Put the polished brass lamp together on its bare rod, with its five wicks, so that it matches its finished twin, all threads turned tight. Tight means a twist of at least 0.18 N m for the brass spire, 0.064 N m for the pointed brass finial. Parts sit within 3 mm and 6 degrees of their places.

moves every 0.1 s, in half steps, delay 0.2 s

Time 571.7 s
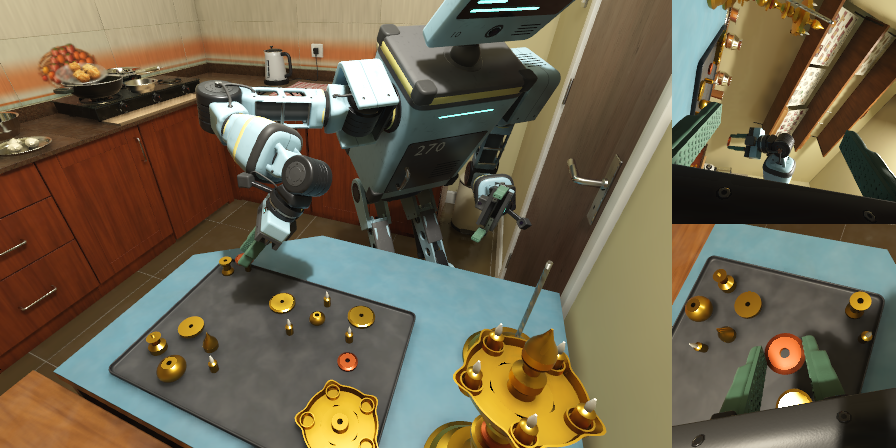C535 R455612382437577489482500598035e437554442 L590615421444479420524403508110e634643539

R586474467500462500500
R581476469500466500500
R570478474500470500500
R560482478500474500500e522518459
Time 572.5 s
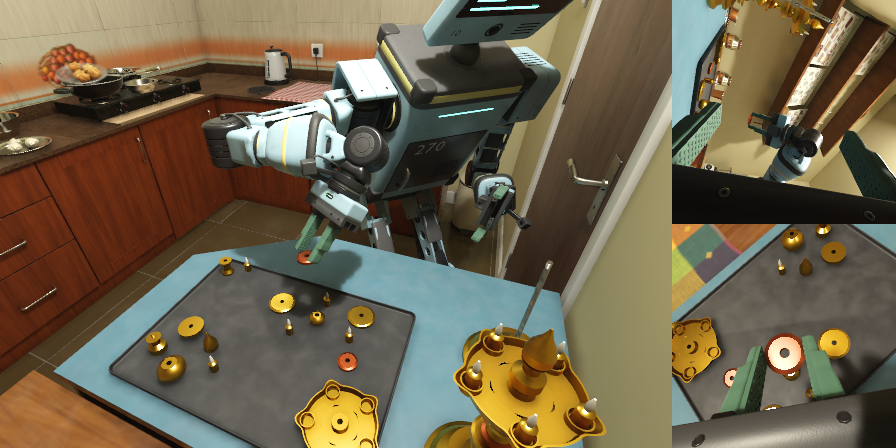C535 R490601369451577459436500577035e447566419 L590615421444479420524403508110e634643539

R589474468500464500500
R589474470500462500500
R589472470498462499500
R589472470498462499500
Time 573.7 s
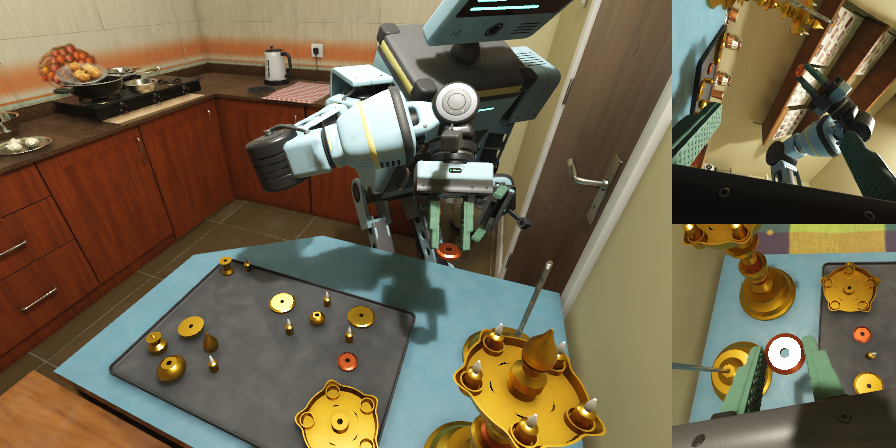C535 R547583351495577436400500508035e476564394 L590615421444479420524403508110e634643539

R588478475499466498500
R585492476499470498500
R571504479500476500500
R556510483500484500500
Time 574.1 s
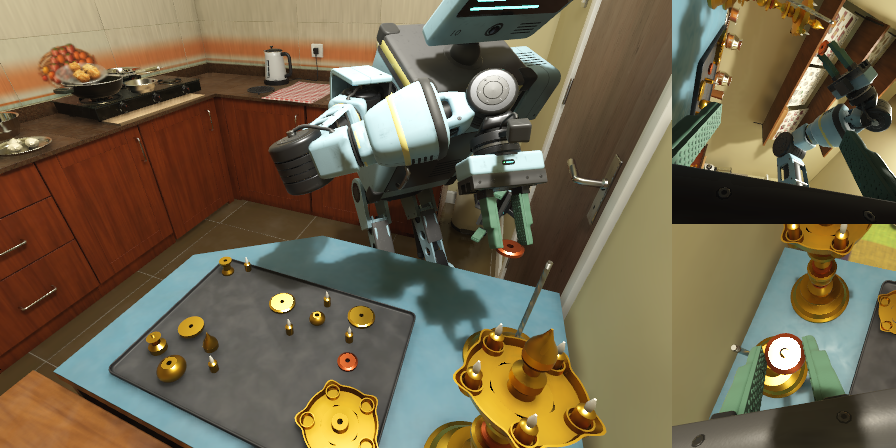C535 R567578345512577437402500481035e488563389 L590615421444479420524403508110e634643539

R535510491498492499500
R514504496
hold
hold
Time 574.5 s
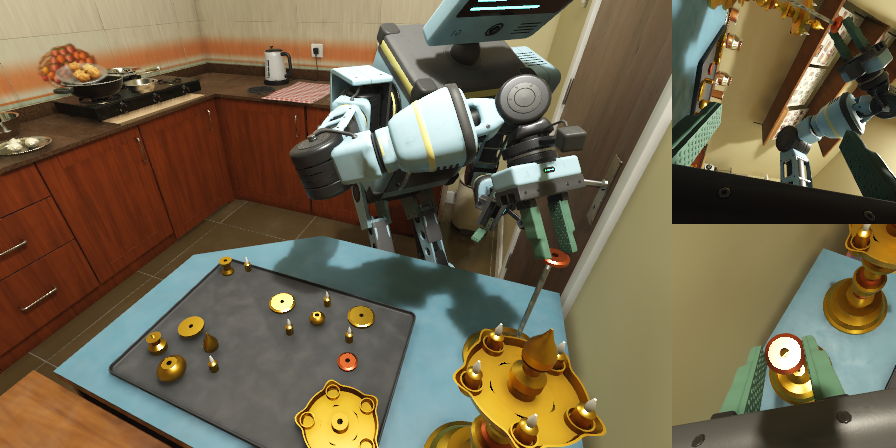C535 R579579342520576439405500468035e496564386 L590615421444479420524403508110e634643539

hold
R499502502
R499504504
R497506505
R497508505
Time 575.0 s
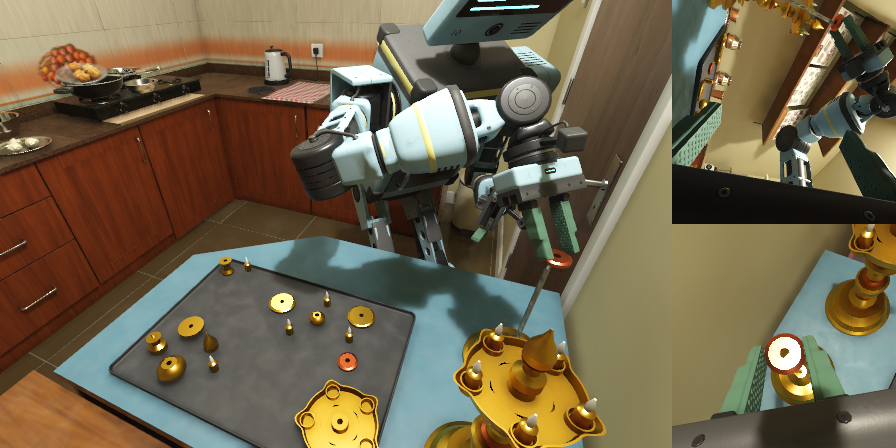C535 R579579342520576439405500469035e496564386 L590615421444479420524403508110e634643539

R499508504
R501508502e498496501
R500508500
R500508500
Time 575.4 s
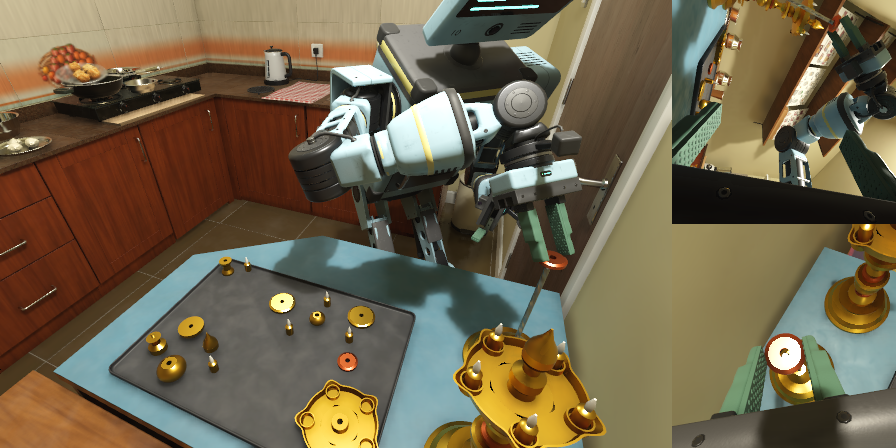C535 R579581343520576439405500469035e495565387 L590615421444479420524403508110e634643539

R500510500
hold
hold
hold
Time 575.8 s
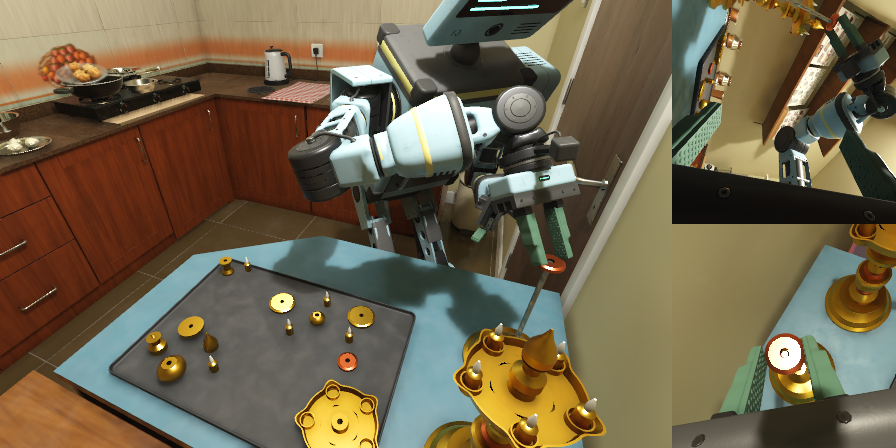C535 R579583343520576439405500469035e494565387 L590615421444479420524403508110e634643539

R500514500
R500532500
R500552500
R499564498
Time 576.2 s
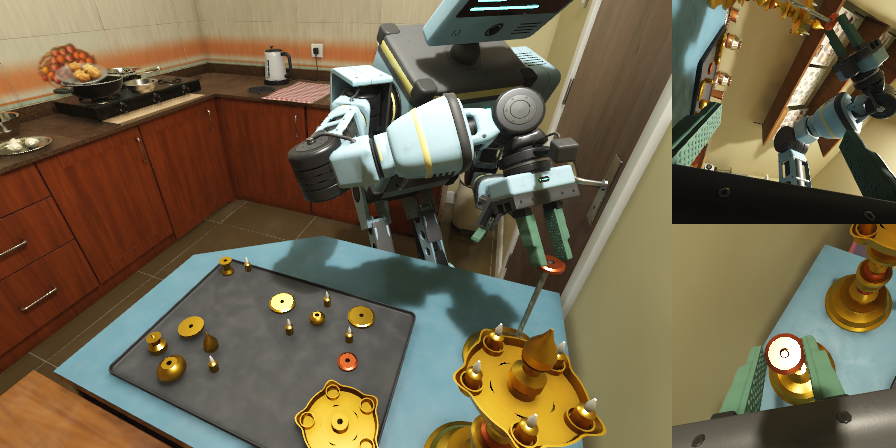C535 R579584343520576439405500469035e494565387 L590615421444479420524403508110e634643539

R499570498
R499570498
R499570498
R499570498
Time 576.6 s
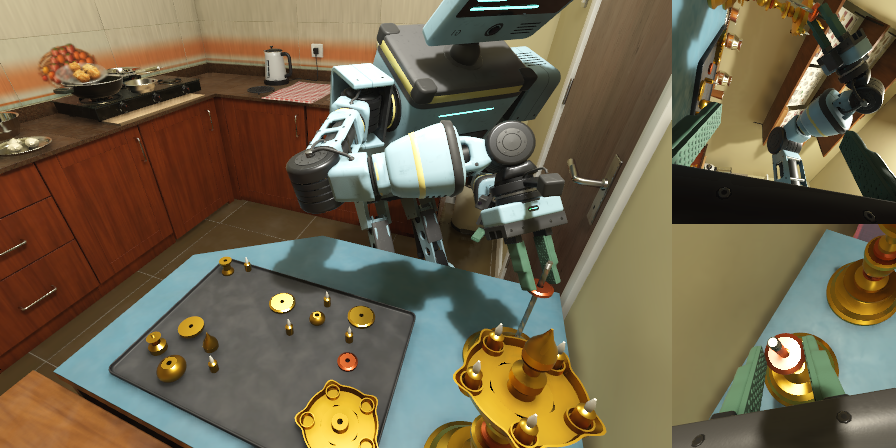C535 R579597343520576439405500469035e493572388 L590615421444479420524403508110e634643539

R499568498e495526505
R499568498e495524505
R499568498e497524505
R499562496e498526507
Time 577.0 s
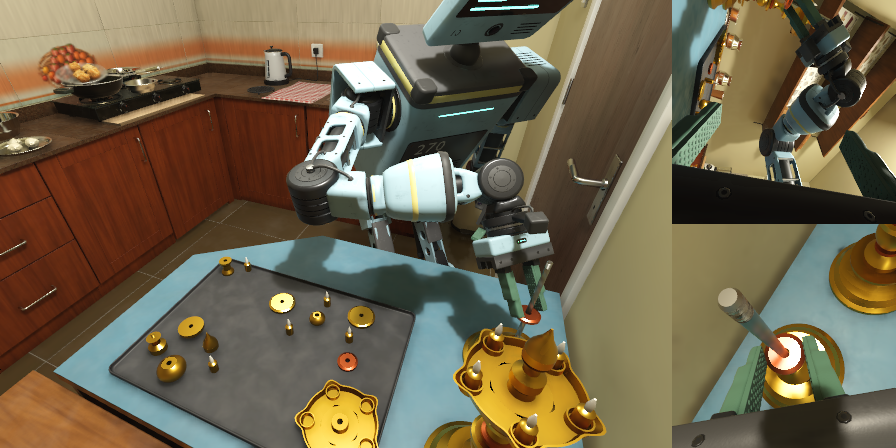C535 R579614343520576439405500468035e491580389 L590615421444479420524403508110e633643539

R499546496
R499530496500500500500
hold
hold
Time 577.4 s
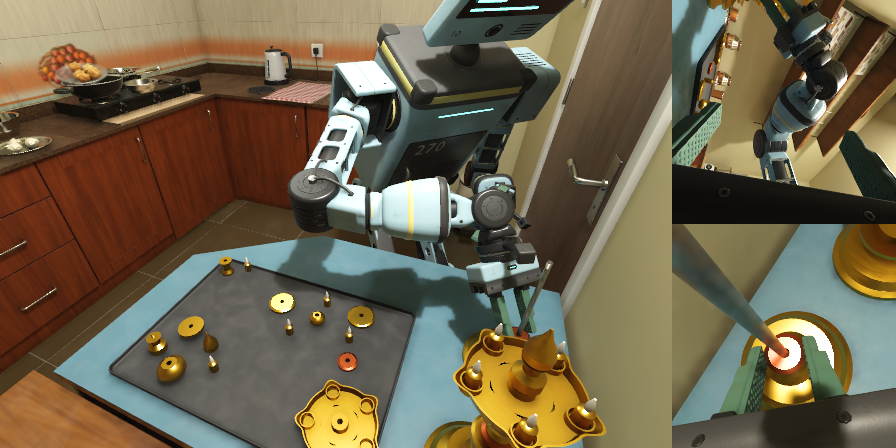C535 R579625343521576439405500468035e491584390 L590615421444479420524403508110e633643539

R500500500
hold
hold
hold
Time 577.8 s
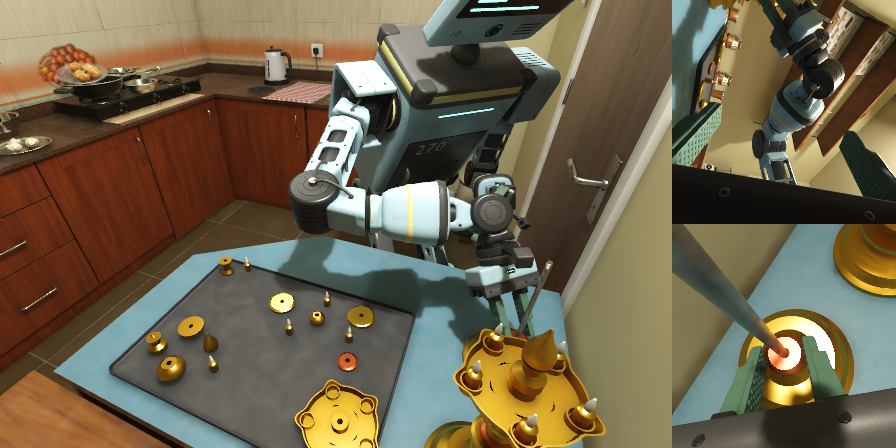C535 R579626343521576439405500468035e491584391 L590615421444479420524403508110e633643539

R499500498500500500534
R499502498
R498504499
hold
R500500500
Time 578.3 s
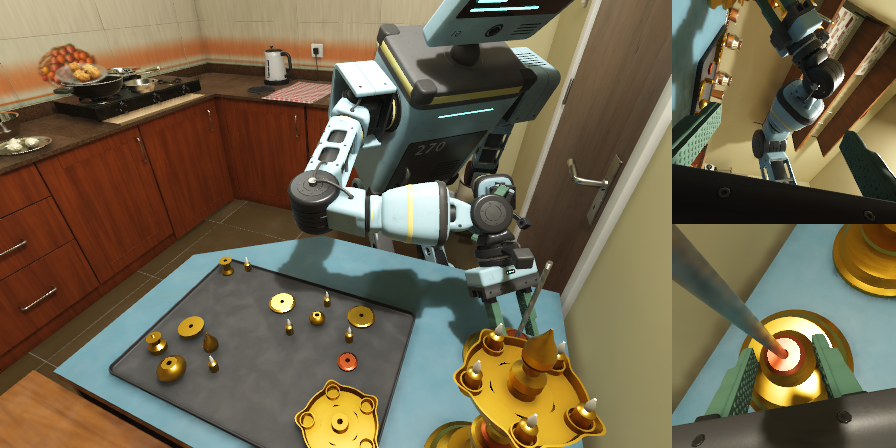C535 R579626343521576439405500468058e491584391 L590615421444479420524403508110e633643539

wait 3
R500498500
R497490511
R492480525
R484466541
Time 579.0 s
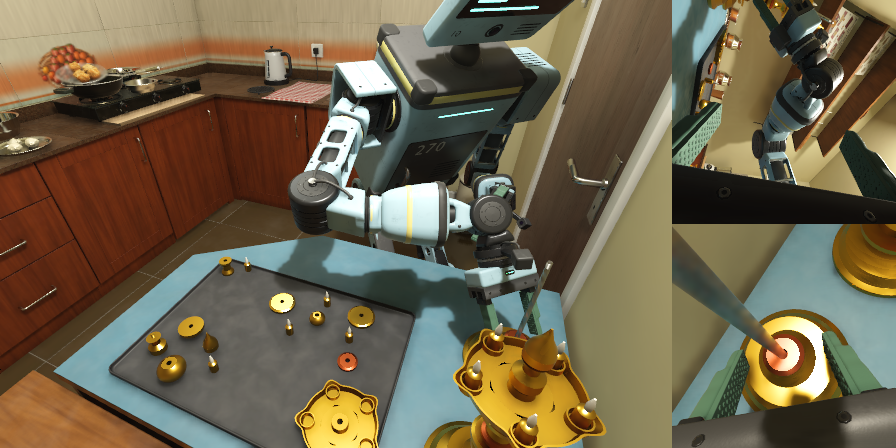C535 R579626343521576439405500468069e491584391 L590615421444479420524403508110e633643539

R477454554
R455456549501502502500
R429468535
R409486516502504499500e415476539
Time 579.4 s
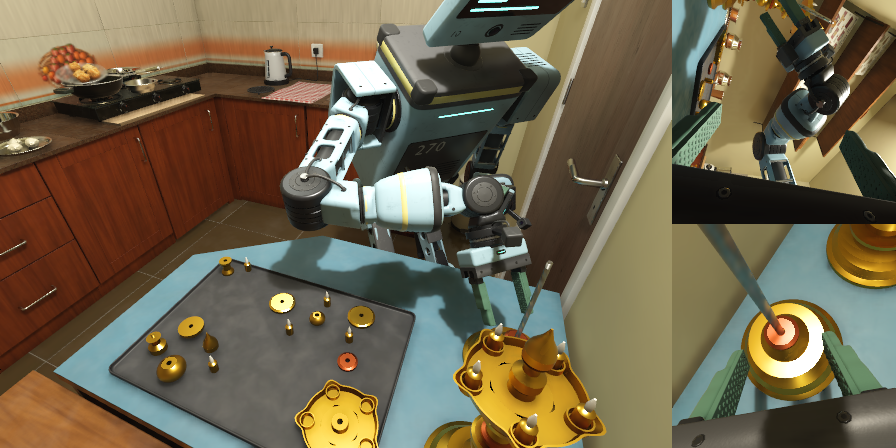C535 R574618352521576439405500468069e484581392 L590615421444479420524403508110e633643539

R398502498502506499500e409476549
R394510489500506500500e411476556
R393512487500506500500
R393508487500506500500
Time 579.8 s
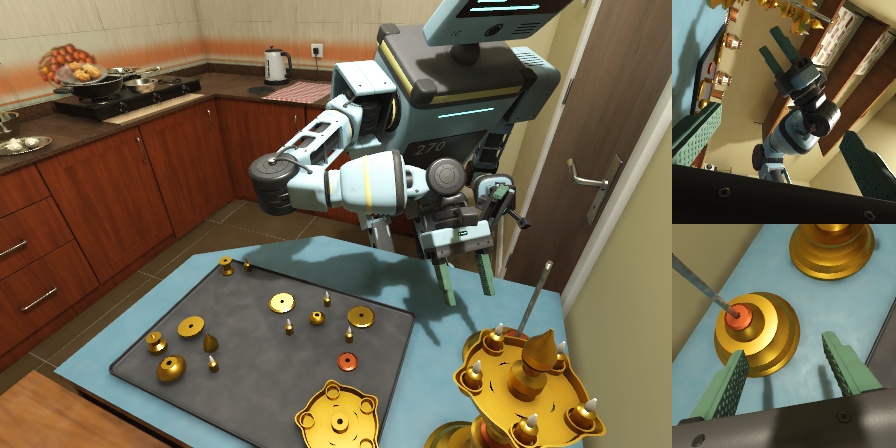C535 R557615355519577438404500471069e470577399 L590615421444479420524403508110e634643539

R393508487500506500500
R393510487500506500500
R393510487500506500500
R393510487500506500500
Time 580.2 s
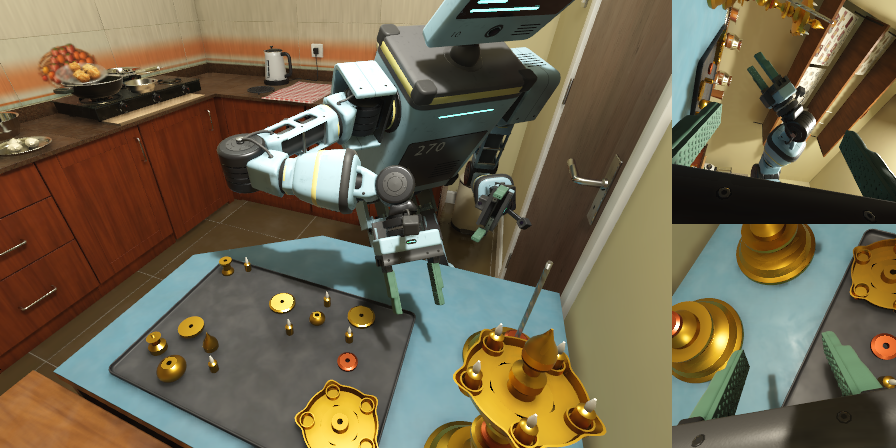C535 R534618352516577438403500475069e453572413 L590615421444479420524403508110e633643539

R393508487500506500500
R395508486
R393510487500504500500
R393510487500506500500
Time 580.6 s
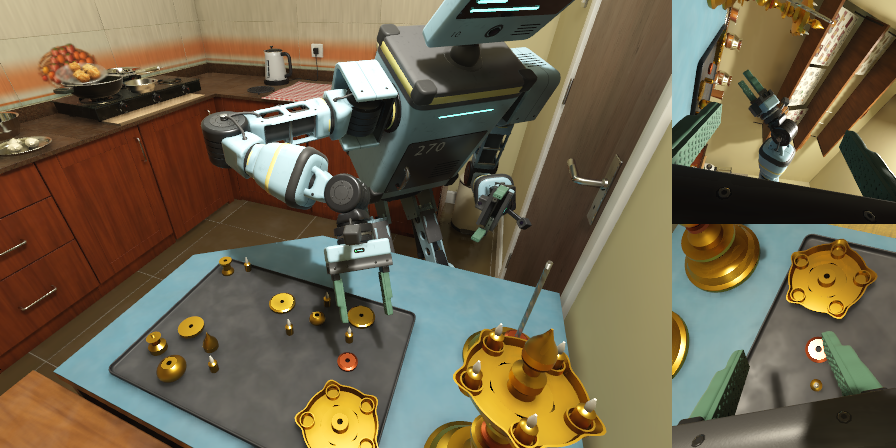C535 R511620349514577437402501480069e442565429 L590615421444479420524403508110e633643539

R393510487500508500500
R393508485500506500500e487486538
R393508487500506500500e489488538
R395508486500506500500
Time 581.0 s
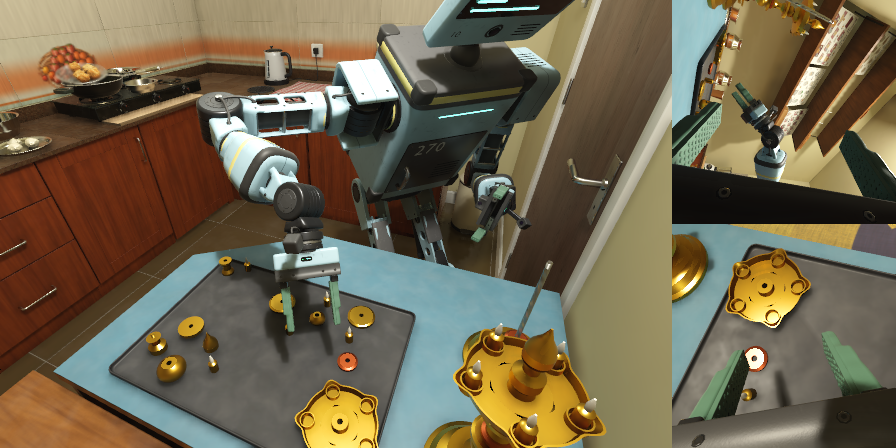C535 R488622346511577437401501483069e437558440 L590615421444479420524403508110e633643539

R394512489501506502500
R393506485498506501500
R393508485500506500500
R395510486500506500500
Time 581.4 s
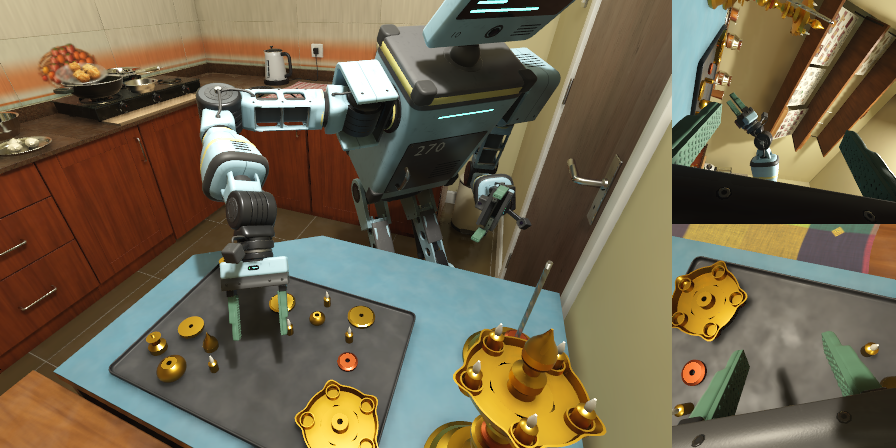C535 R465624343508577436401500487069e435556446 L590615421444479420524403508110e633643539

R398512488
R402514488500504500500
R410514486500504500500
R427512490
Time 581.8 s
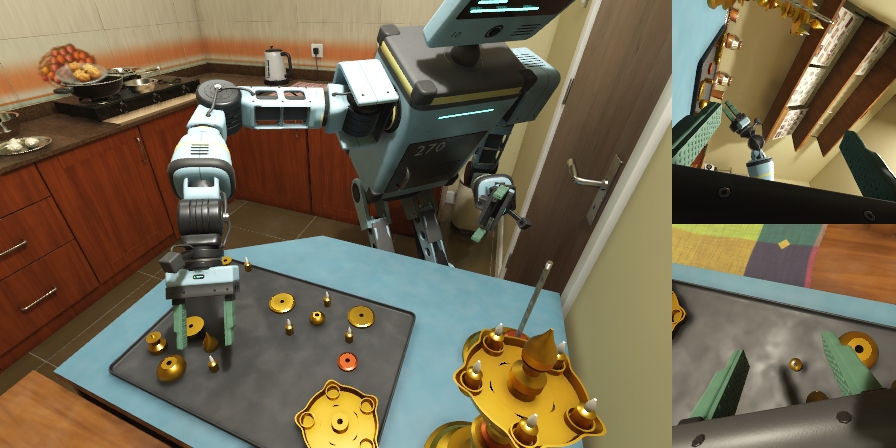C535 R442626340506577436400501491069e435555447 L590615421444479420524403508110e633643539

R447510493499502502500
R472506497
R489502499
hold
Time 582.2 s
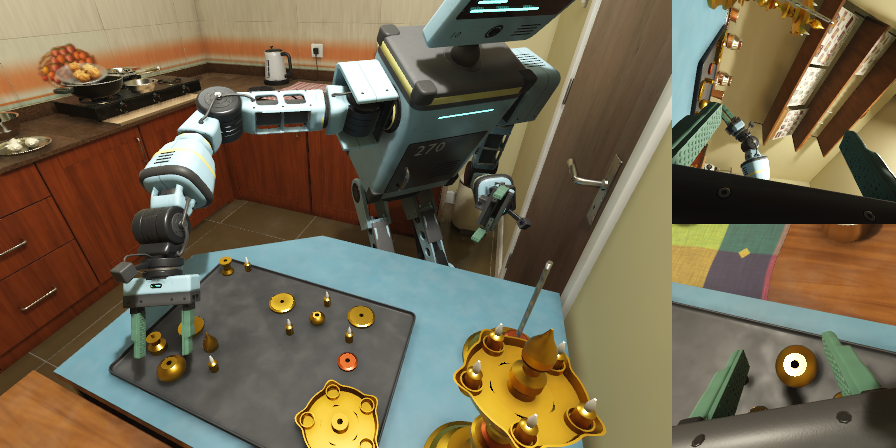C535 R426629337505577436400500493069e436558444 L590615421444479420524403508110e633643539

hold
hold
hold
R501502502500494500493
R502502501500486500500
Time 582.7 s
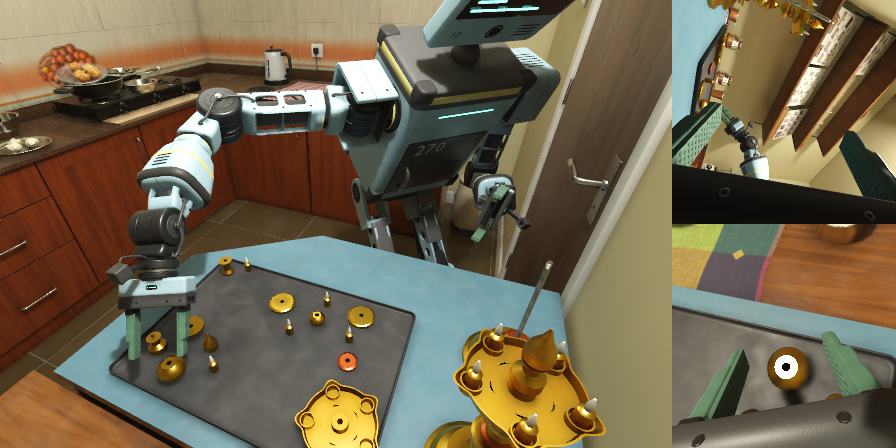C535 R425629337504577436400500494069e436558444 L590615421444479420524403508110e633643539

R504500501500478500500
R505500503500472500500
R505500505500470500500
R505500503500470500500
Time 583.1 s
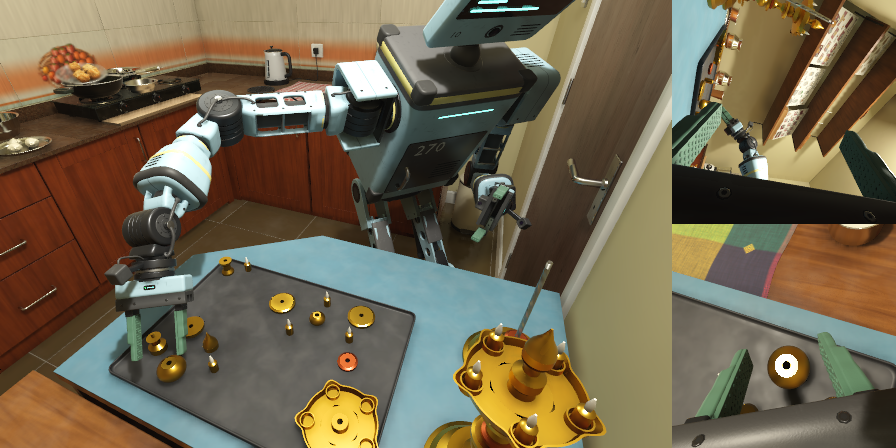C535 R425629338513577437402500479062e436560443 L590615421444479420524403508110e633643539

R504500501500476500500
R502500501500482500500
R502500501500490500500
hold
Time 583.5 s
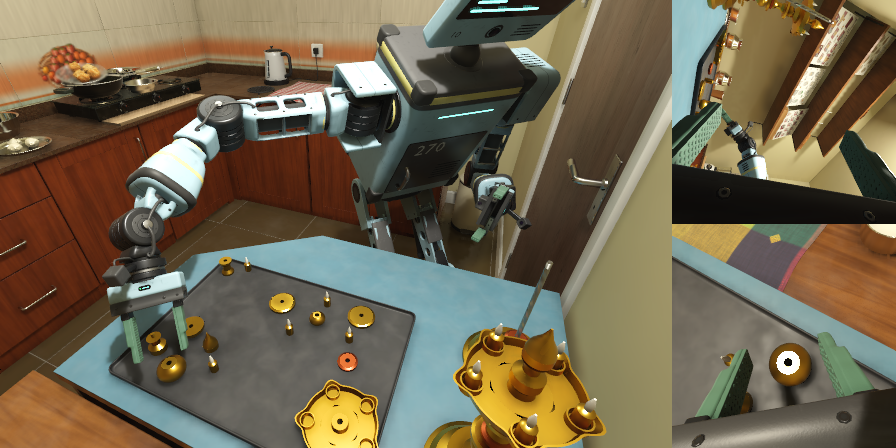C535 R426629338524577441407500463062e436562441 L590615421444479420524403508110e633643539

R500500500
hold
R500502500
R500514500
R500528500
R498544501
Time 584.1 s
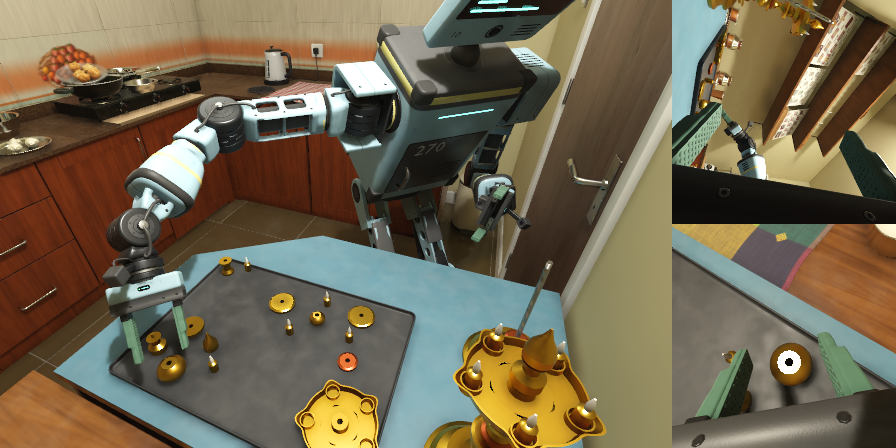C535 R426630338525577441408500460062e437563440 L590615421444479420524403508110e633643539

R500552500
R500546500
R500534500
R500518500
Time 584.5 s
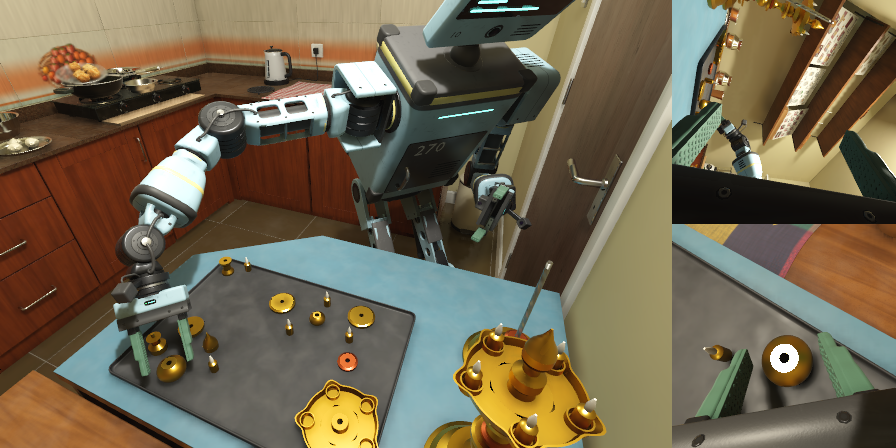C535 R426639338526577441408500460062e438564437 L590615421444479420524403508110e633643539

hold
hold
hold
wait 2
R502500499
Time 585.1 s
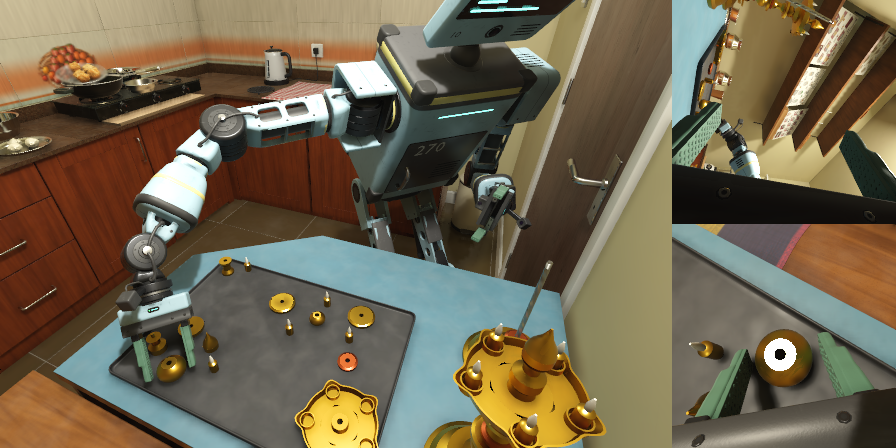C535 R426642339525577441408500460062e439566435 L590615421444479420524403508110e633643539

hold
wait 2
R500500500499500498460
R500500500499500498460
R500500500500500500460
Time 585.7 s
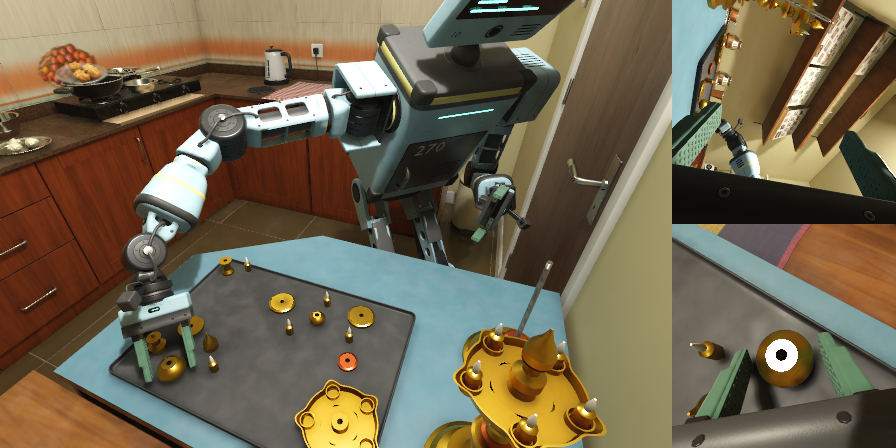C535 R426642338525577441408500460062e439566435 L590615421444479420524403508110e633643539

R500500500501500502460
R500500500500500500490
R500500500500500500490
R500500500500500500490
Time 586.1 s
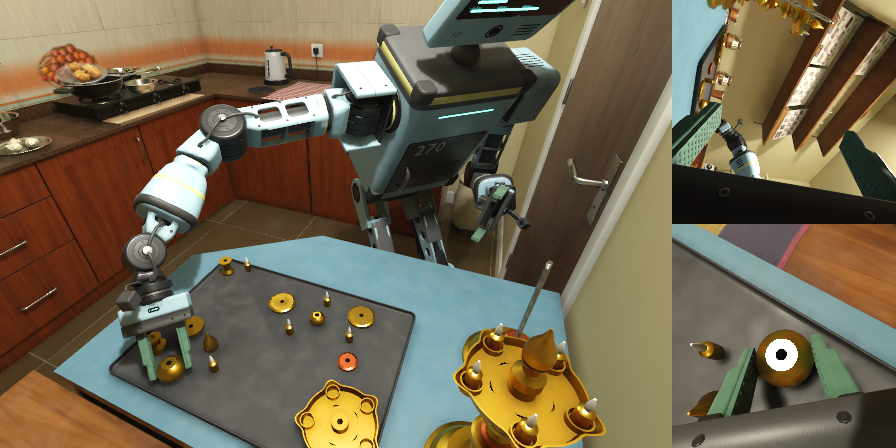C535 R426642339526577441408500460048e439566435 L590615421444479420524403508110e633643539

hold
R500490500
R500472500
R500444500
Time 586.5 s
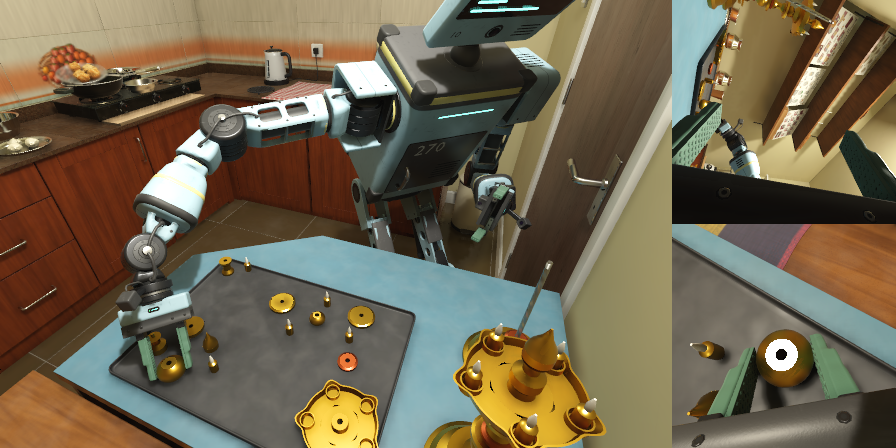C535 R426642339526577441408500460048e439566435 L590615421444479420524403508110e633643539

R501418502
R517406502e485484537
R540412502e487486538
R568428499
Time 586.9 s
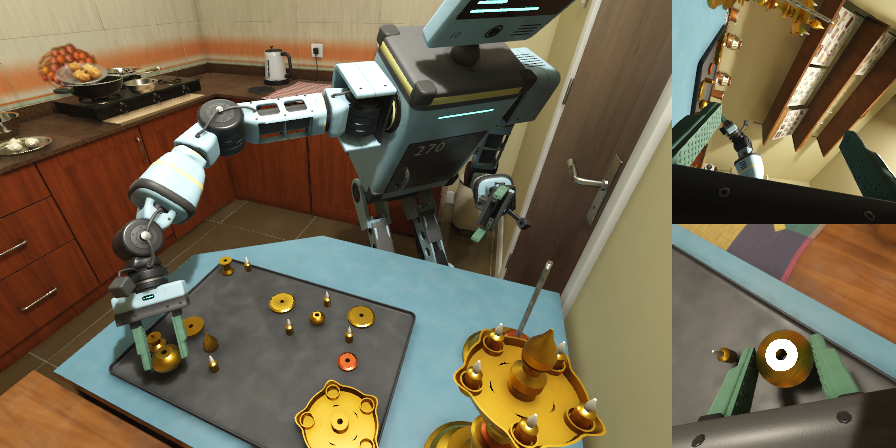C535 R426632339525577441408500460048e437563439 L590615421444479420524403508110e633643539

R589448501
R602460502500502500500
R604464504
R604464502e499496504
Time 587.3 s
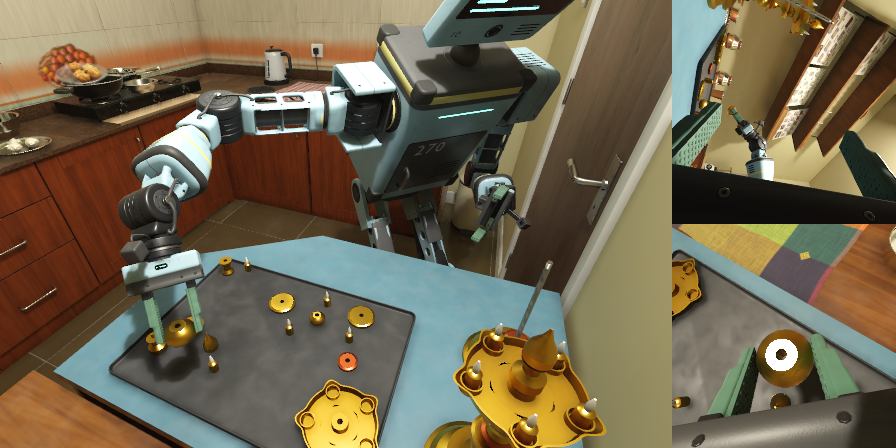C535 R439617339525577441408500461048e435559447 L590615421444479420524403508110e633643539

R604464502
R604464502499502498500
R604468504
R604466504500502500500
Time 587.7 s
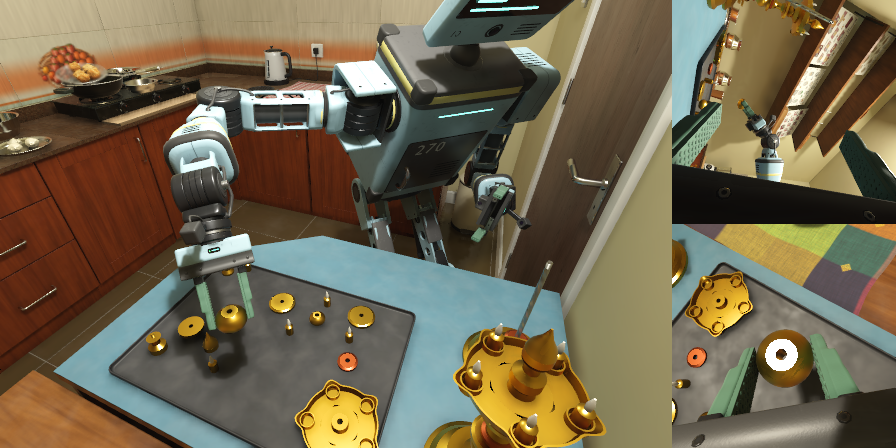C535 R462609339524577441408500462048e435557448 L590615421444479420524403508110e633643539

R604464502
R604464502
R602466502499502498500
R602466502
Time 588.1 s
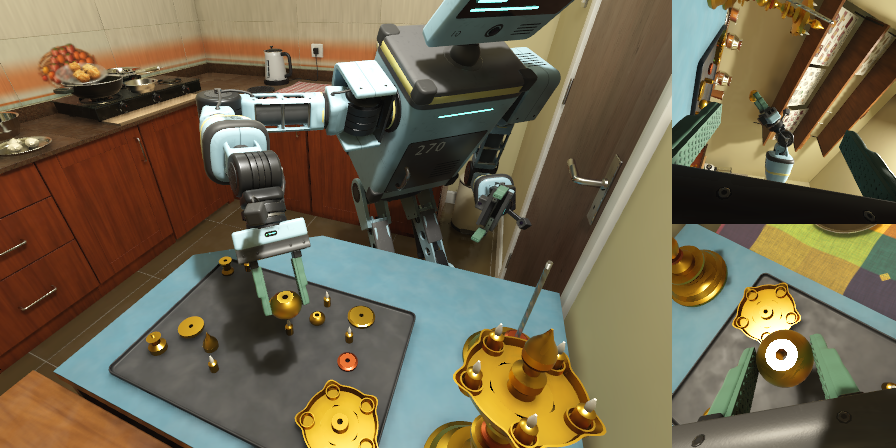C535 R484602340523577440407499463048e436558442 L590615421444479420524403508110e633643539

R602466502
R604464502500502500500
R604464502e544520422
R602466502e554514422
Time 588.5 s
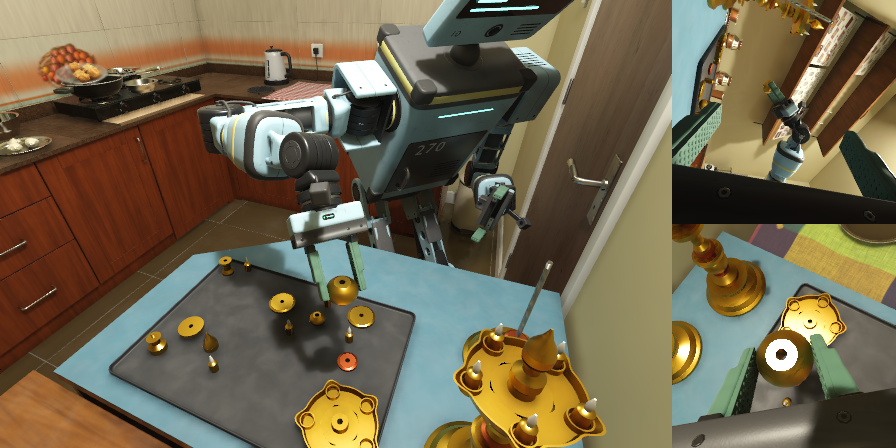C535 R506595340523576440407500464048e441562430 L590615421444479420524403508110e633643539

R602466502500502500500e558510423
R602466504
R602464502
R604464502
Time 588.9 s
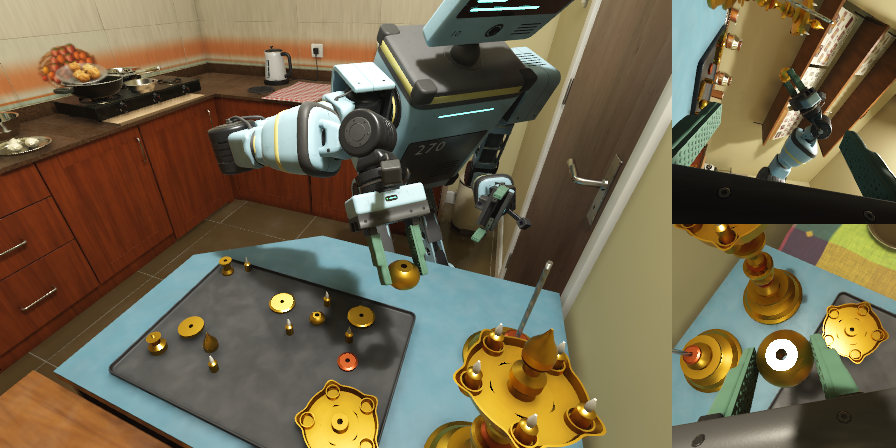C535 R531587341522577440406500466048e456566409 L590615421444479420524403508110e633643539

R604466502500502500500
R602466502
R602466502
R596476502
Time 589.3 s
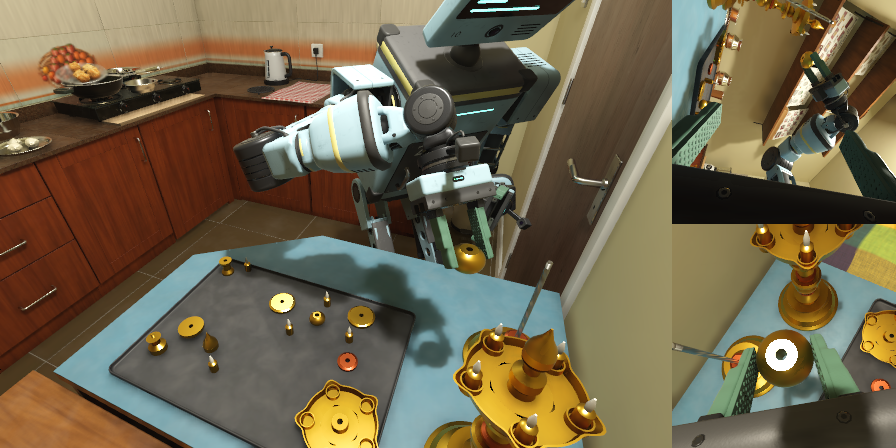C535 R554580341521577440406500467048e476565394 L590615421444479420524403508110e633643539

R583494503499502498500e573488471
R567504503
R552508501
R533506502
